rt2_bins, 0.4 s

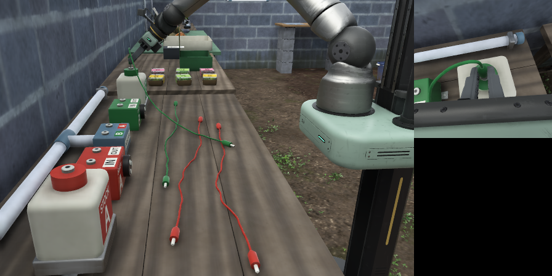R 658 -424 184, 70 -8 -70, -12 -99 0, 13. Base. Camera 507 926 397, -9 -93 -37, -100 9 0

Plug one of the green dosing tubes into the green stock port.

0 127 129 110 131 135 128 255 128 128 128
